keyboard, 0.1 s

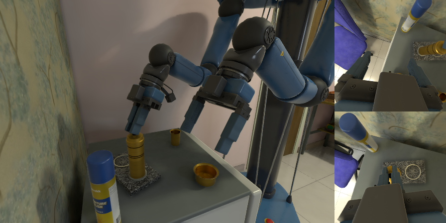R -97 191 420, -36 85 -39, -74 -1 67, 11. L 73 154 305, -45 85 -27, -52 0 85, 94. Base. Camera 361, 0 32 95, 100 1 0

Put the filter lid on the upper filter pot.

R> z17
